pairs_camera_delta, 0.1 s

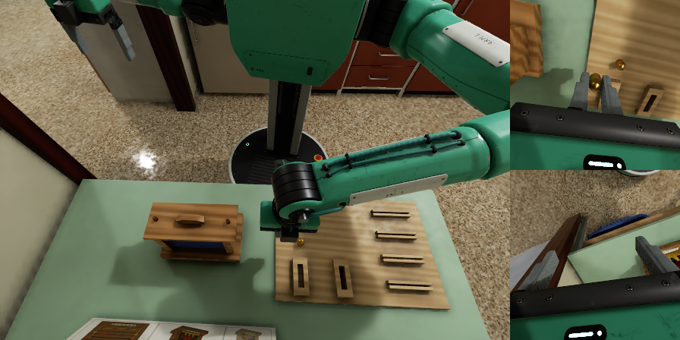R -341 -274 557, 2 53 85, 97 20 -15, 110. L 67 143 559, 1 53 85, 100 3 -4, 17. Base. Camera 656, -2 -53 -85

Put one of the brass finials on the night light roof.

R: position x=+0 y=+0 z=+0 | L: position x=-26 y=-24 z=-35 rotation rx=+0.1 ry=+0.2 rz=-0.1 grip=-17 | base forward=+0 left=+0 turn_left=+0.0
